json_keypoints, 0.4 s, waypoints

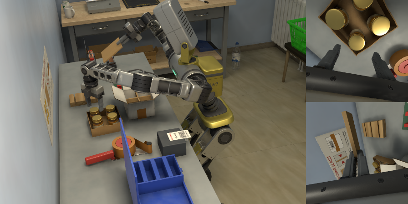R 350 -304 309, 82 1 -58, -58 0 -82, 5. L 537 57 146, 0 0 -100, -66 75 0, 72. Base. Camera 529 1639 1096, -15 -84 -52, -98 21 -6
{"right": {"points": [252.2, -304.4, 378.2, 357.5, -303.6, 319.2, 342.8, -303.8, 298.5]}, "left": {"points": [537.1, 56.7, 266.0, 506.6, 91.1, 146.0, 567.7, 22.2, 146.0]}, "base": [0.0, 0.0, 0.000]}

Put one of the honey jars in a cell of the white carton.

{"right": {"points": [252.7, -304.3, 378.3, 356.4, -303.6, 317.1, 344.8, -303.7, 300.8]}, "left": {"points": [538.5, 57.5, 201.5, 507.9, 92.0, 81.5, 568.9, 23.1, 81.5]}, "base": [-0.1, 0.0, 0.000]}
